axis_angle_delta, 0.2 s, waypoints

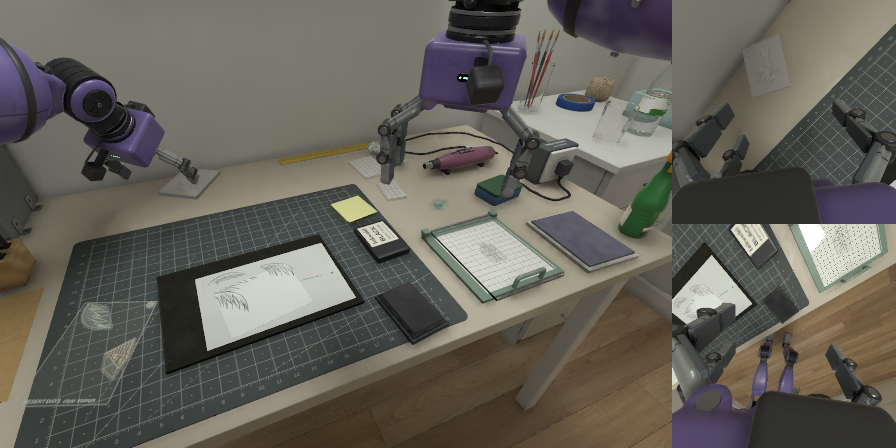R 625 54 242, 0 0 -100, 0 -100 0, 128. L 662 608 116, 52 21 -83, 17 -97 -14, 128. Camera 219 34 469, 73 31 -61, 39 -92 0

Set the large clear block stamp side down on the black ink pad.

right position: 0.0 0.0 0.0; rotation: 0.08 1.00 -0.02 0.1
left position: 3.8 2.7 -2.7; rotation: 0.38 -0.90 0.19 5.1
